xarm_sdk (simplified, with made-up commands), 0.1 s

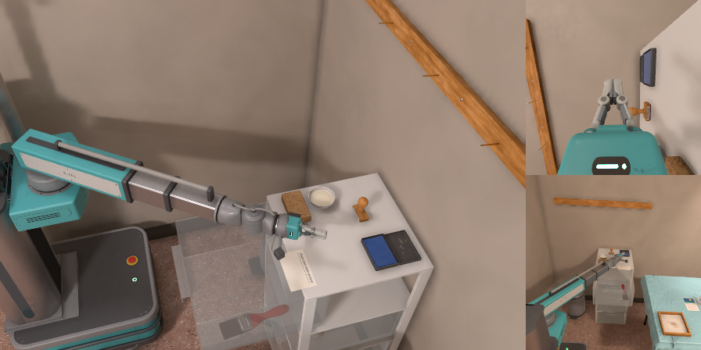R 787 -532 334, 86 -52 0, 0 0 -100, 0. Camera 393 -1296 1455, 19 66 -73, 96 -27 1
arm.set_servo_cartesian([786.9, -532.0, 333.9, -89.9, 0.1, -121.1])
arm.set_gripper_position(0)

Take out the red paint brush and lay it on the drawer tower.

arm.set_servo_cartesian([779.6, -527.0, 333.4, -89.9, 0.1, -134.5])
arm.set_gripper_position(6)
